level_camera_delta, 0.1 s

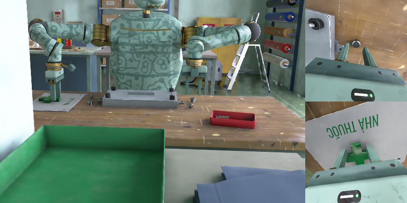R -422 351 1498, 0 100 1, -5 1 -100, 56. L 192 330 1555, 0 100 0, 100 0 -4, 42. Base. Camera 377, 1 24 97, 100 -2 0

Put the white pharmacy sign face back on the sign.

R500505501500500500500 L500500501 B500500500
